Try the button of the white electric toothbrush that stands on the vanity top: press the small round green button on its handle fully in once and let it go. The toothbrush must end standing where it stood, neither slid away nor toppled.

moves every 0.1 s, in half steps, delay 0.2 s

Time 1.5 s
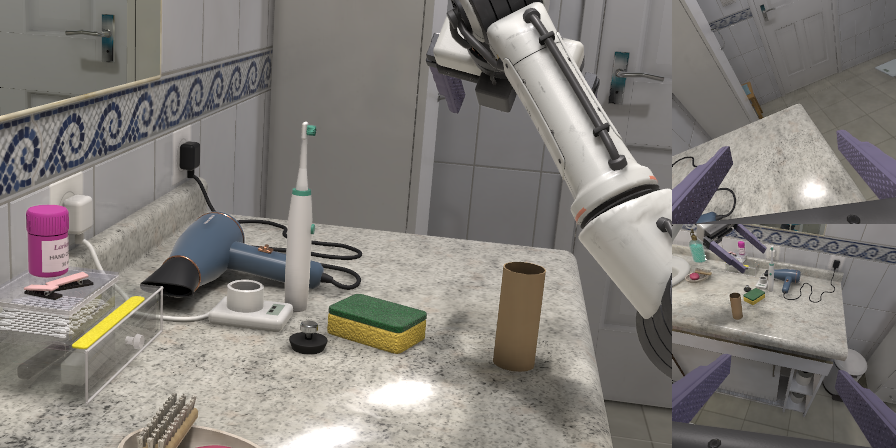C515 R670522526419558505508503600128e770537548 L553536503527549583591516461128e572555406

hold
L492502499500498500500
L480504497497496500460
L457510492493492497460
L431516486490486497460
L414522483488482497466
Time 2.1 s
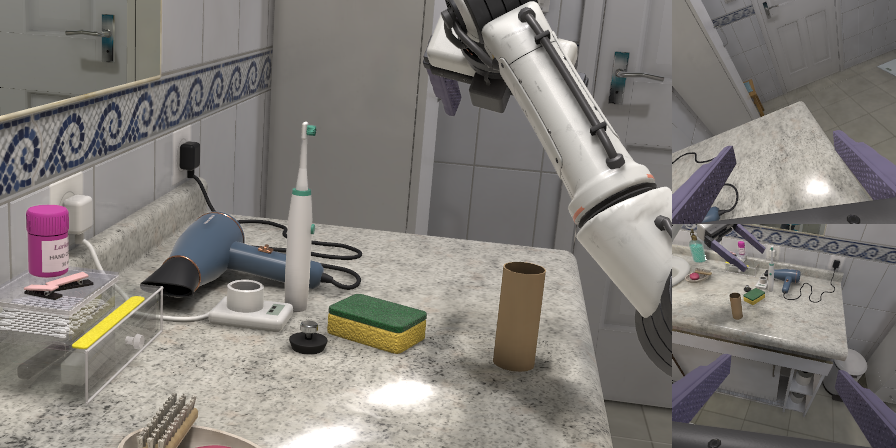C515 R670521525419558505508503600128e770537548 L550536502525550583592515463109e571554406

L408524485488480497500
L406526486488480497500
L406528486486480495500
L407530488486480495500
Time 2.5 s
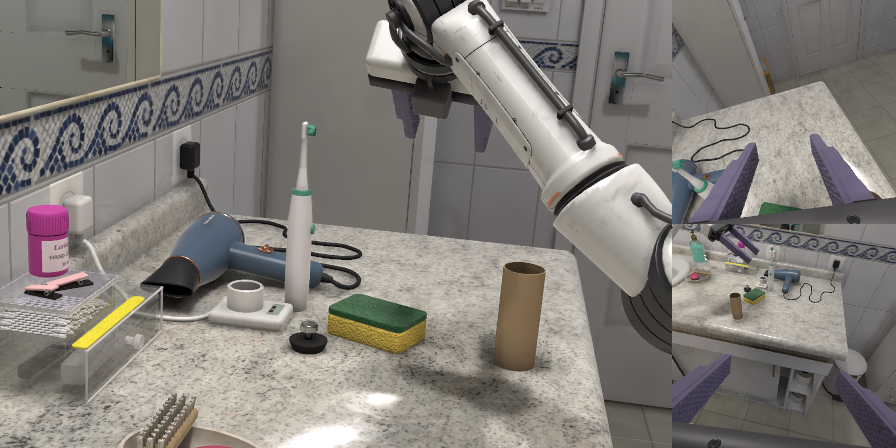C515 R670521525419558505508503600128e770537548 L531541498516556581596509474064e568549407

L408532492486480498500
L409536497486480498500e481452511
L411540503488480497500e480448517
L425542510489480498500e483454517
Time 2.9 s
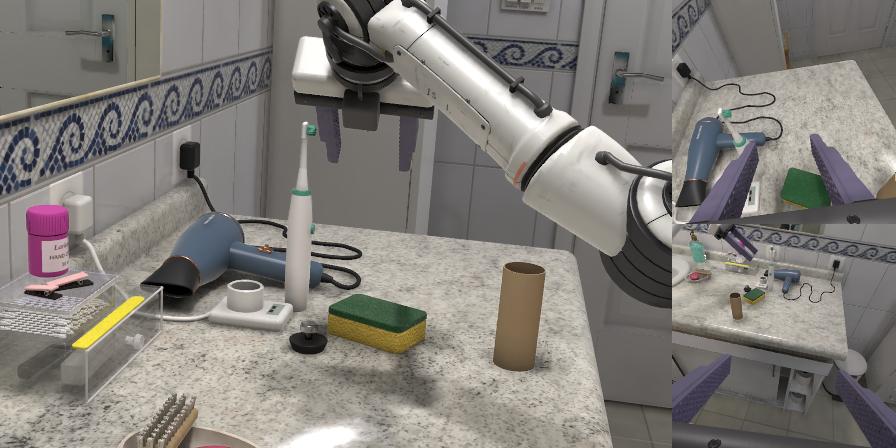C515 R670522525419558505508503600128e770537548 L511548496508564577599503487064e564541410

L447540519490484500500
L468534521493488500500
L485524516496492501500
L494514509
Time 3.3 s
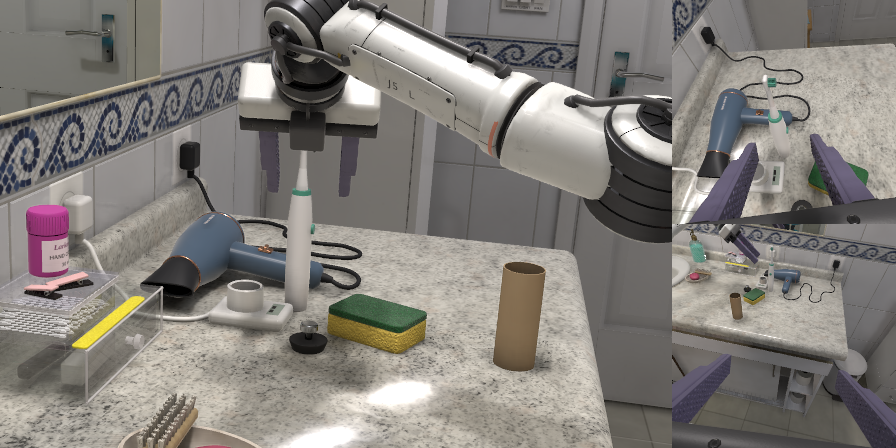C515 R670521525419558505508503600128e770537548 L497557498500570572600500499064e560530414

L499504506500498500500
hold
hold
hold
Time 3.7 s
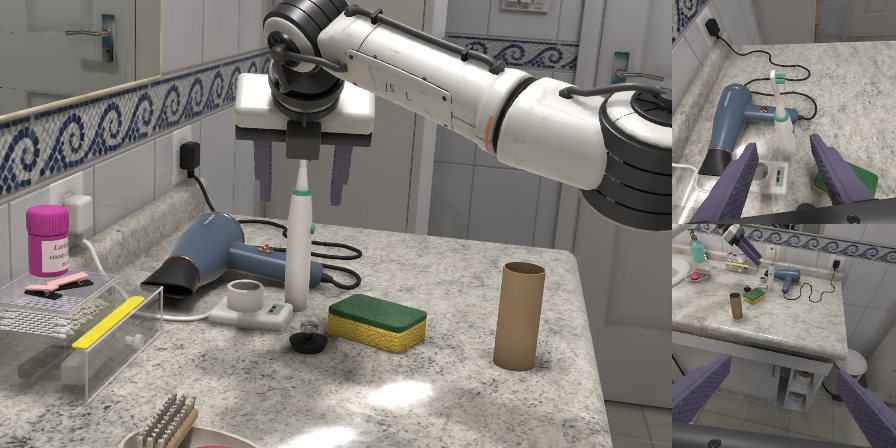C515 R670522525419558505508503600128e770537548 L496559500498571571600500502064e559529414

L500508507
L500516517
L501528532
L502538543
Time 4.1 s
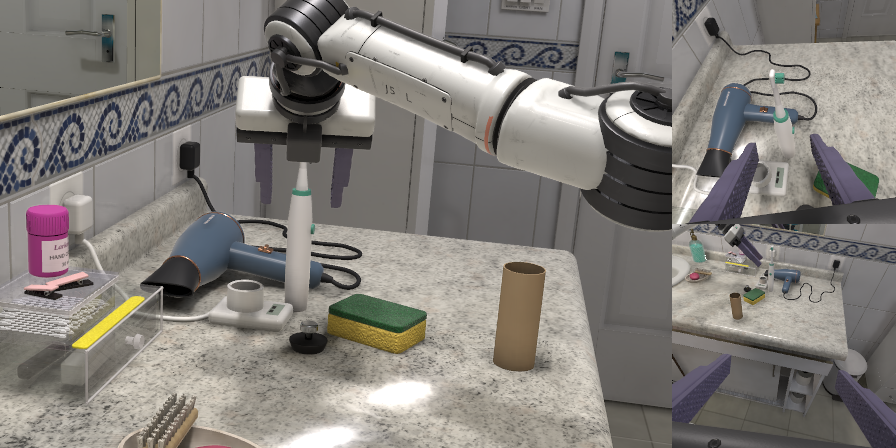C515 R670521525419558505508503600128e770537548 L496561501498571571600500502064e559529415

L501542546
L500542544
L500538537
L498530531500500500473
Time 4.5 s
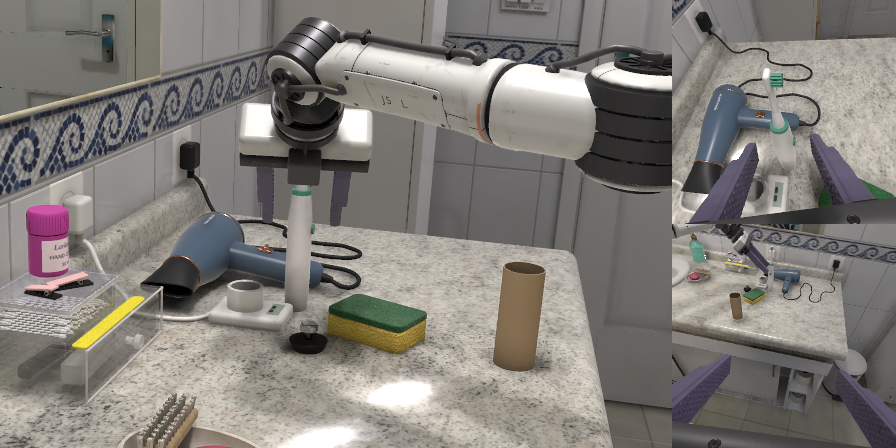C515 R670521526419558505508503600128e770537548 L496569510499571571600500502064e558523418

L499522523
L499514516
hold
hold
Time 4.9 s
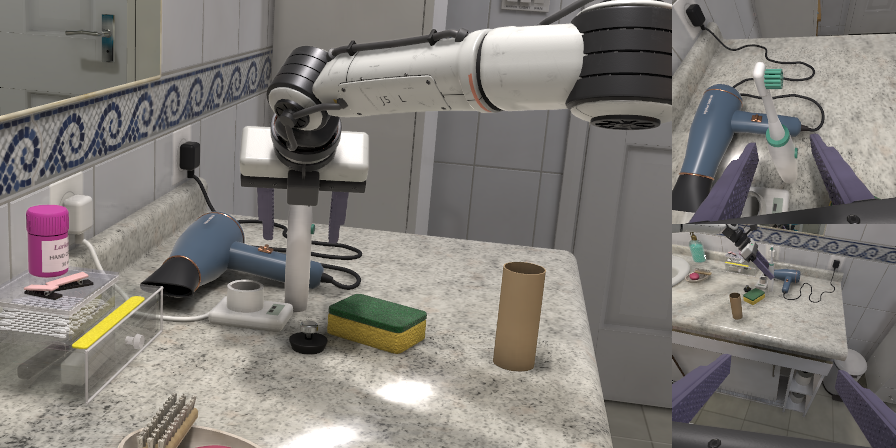C515 R670522526419558505508503600128e770537548 L496575516499571570600500502063e556513425

L500500500
L500502500500500500487
hold
L500500500
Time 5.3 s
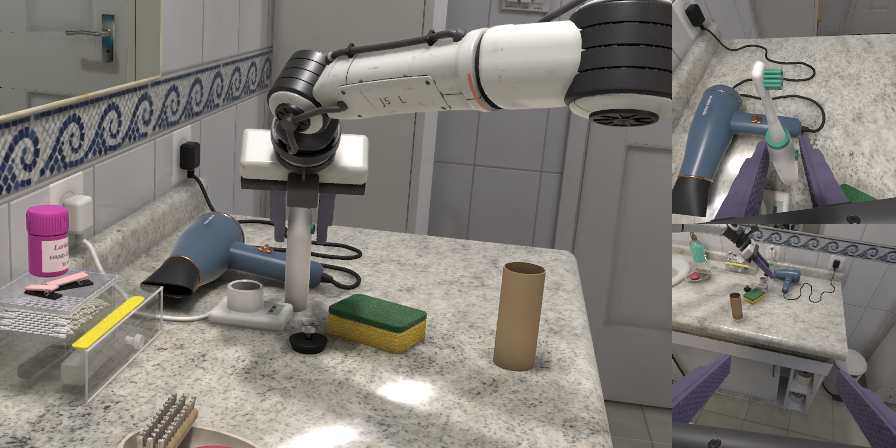C515 R670521525419558505508503600128e770537548 L496575517499571571600500502029e556513426

hold
L500500500500500500495
hold
hold
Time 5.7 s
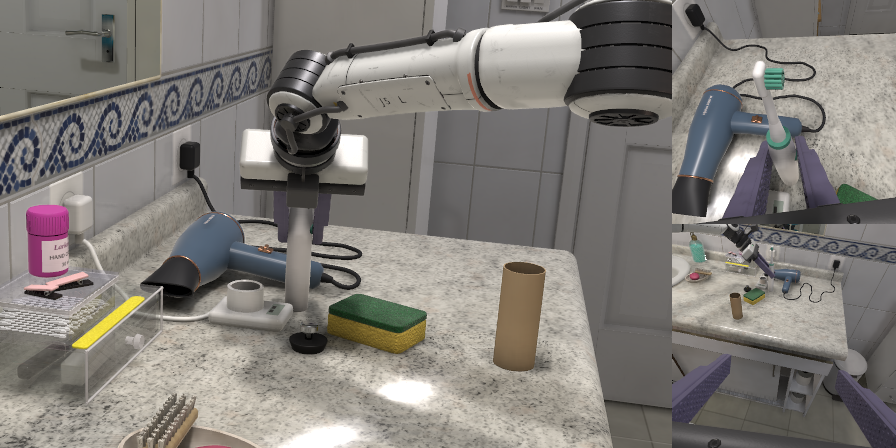C515 R670522526419558505508503600128e770537548 L496575517498571571600500502028e556513426

L500500500500500500510
L500500500500500500505
hold
hold
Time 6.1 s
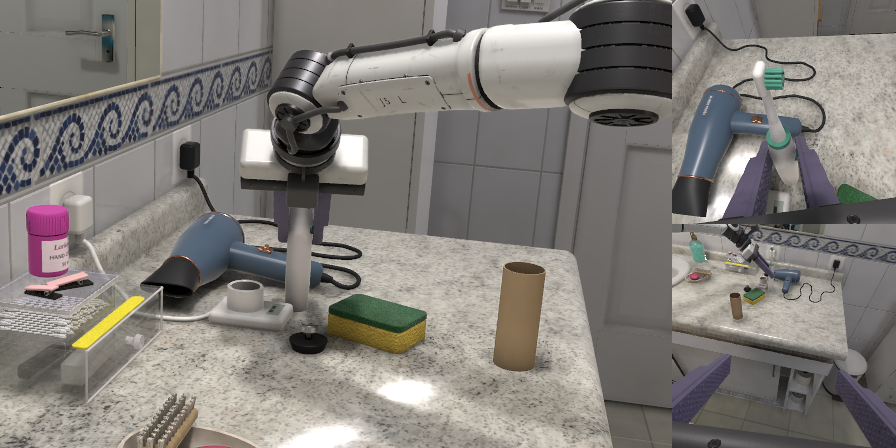C515 R670521525419558505508503600128e770537548 L496575517498571571600500502028e556513426

hold
hold
hold
hold
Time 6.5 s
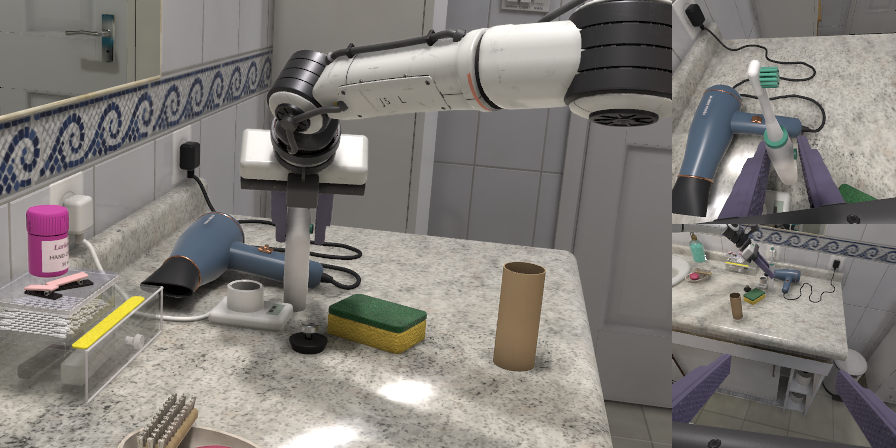C515 R670521525419558505508503600128e770537548 L496575517498571571600500502033e556513426

L500500500500500500531
hold
hold
hold
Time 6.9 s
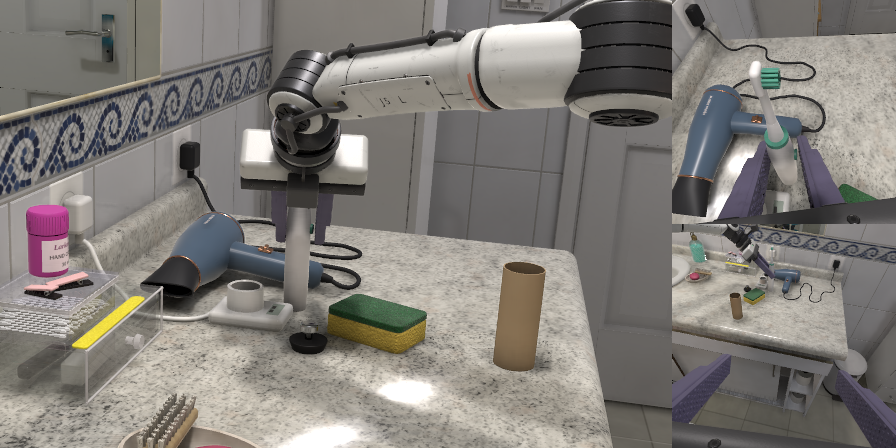C515 R670521525419558505508503600128e770537548 L496575517498571571600500502033e556513426

hold
hold
L501494494
L501484484
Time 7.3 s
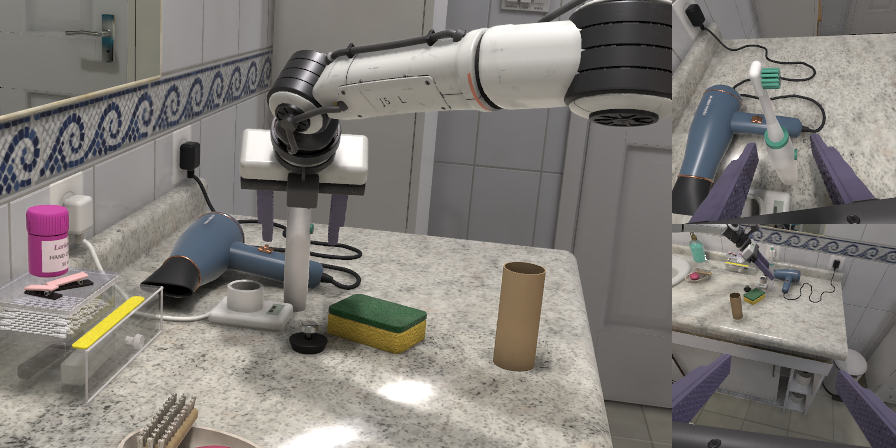C515 R670521526419558505508503600128e770537548 L496575517498571571600500502064e556513426

L502468469
L502452454e509570454
L502442444e513574463
L500436431e513556473
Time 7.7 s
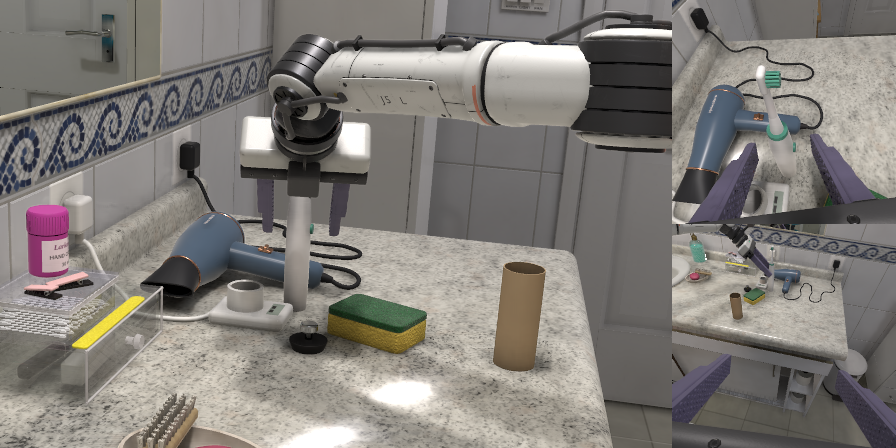C515 R670522525419558505508503600128e770537548 L496570512498571571600500502064e557517421

L500434431e508532484
L501450447e506512488
L502472469e503502493
L502488486e500502500
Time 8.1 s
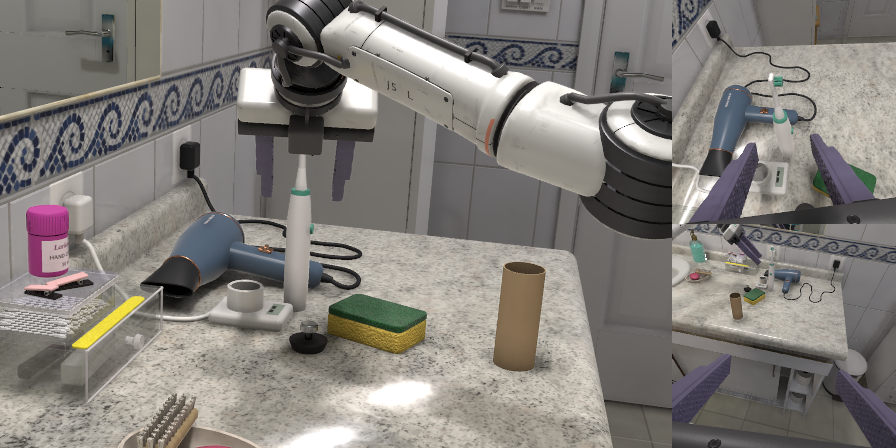C515 R670521525419558505508503600128e770537548 L496556499498570571600500503064e560530415

Le500502503
hold
L500500500
hold
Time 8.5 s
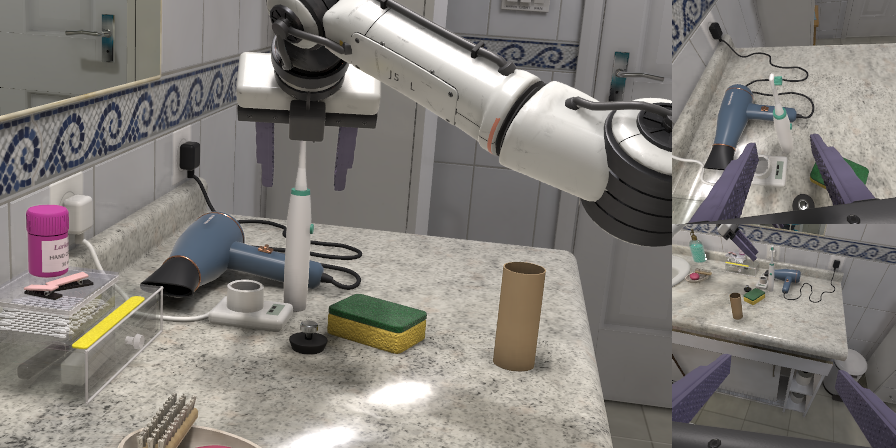C515 R670521525419558505508503600128e770537548 L496554496498571571600500502064e560531414

hold
hold
hold
hold
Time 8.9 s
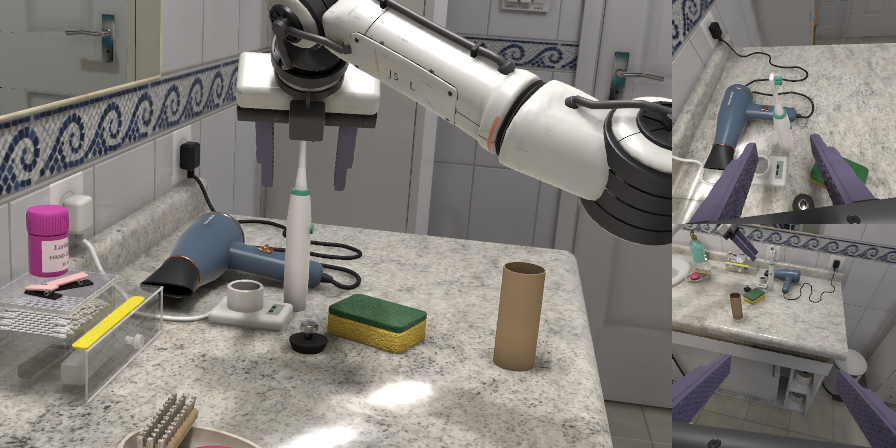C515 R670521525419558505508503600128e770537548 L496554496498571571600500502064e560531414

hold
hold
hold
hold
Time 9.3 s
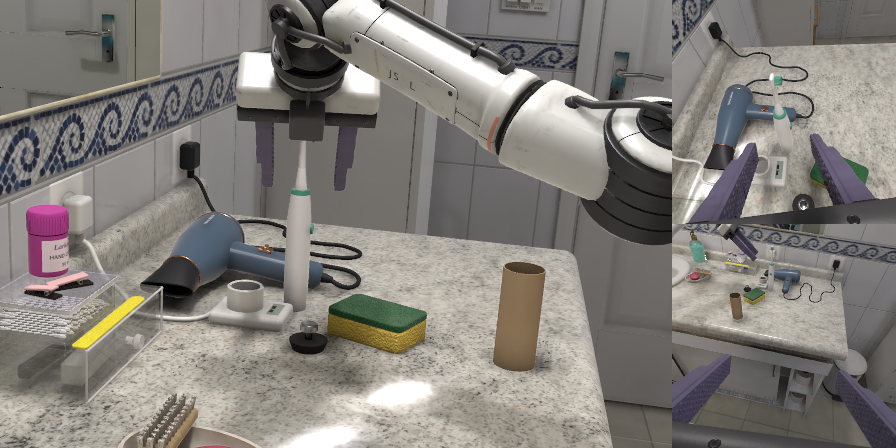C515 R670522526419558505508503600128e770537548 L496554496498571571600500502064e560531414

hold
hold
hold
hold
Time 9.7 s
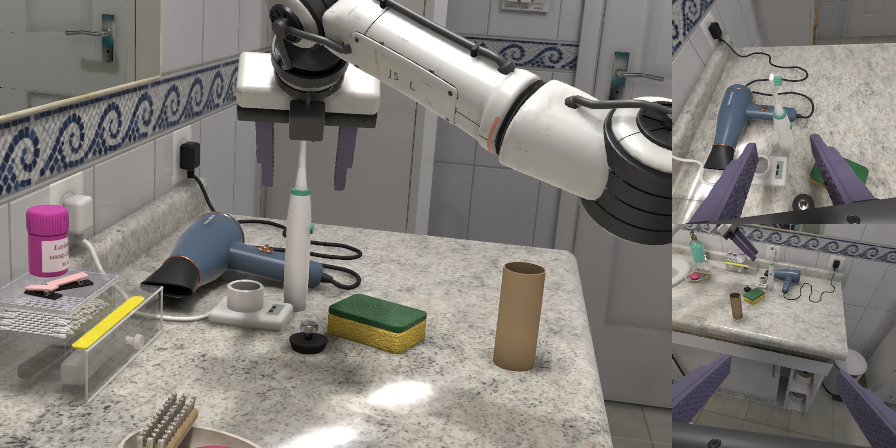C515 R670521526419558505508503600128e770537548 L496554496498571571600500502064e560531414

done
